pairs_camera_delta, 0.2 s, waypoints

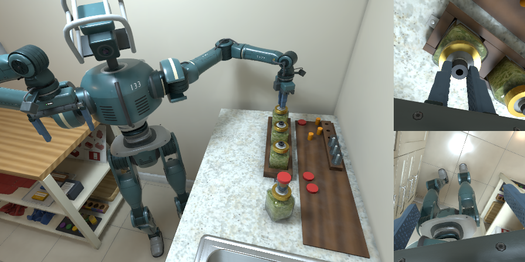R -366 1 661, 11 78 61, -95 26 -16, 110. L 400 -132 1082, 11 78 61, 9 61 -79, 21. Base. Camera 761, -11 -78 -61

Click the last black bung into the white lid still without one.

R: position x=+0 y=+0 z=+0 | L: position x=+1 y=-1 z=+1 rotation rx=+0.0 ry=+0.1 rz=-0.1 grip=-11 | base forward=+0 left=+0 turn_left=+0.0
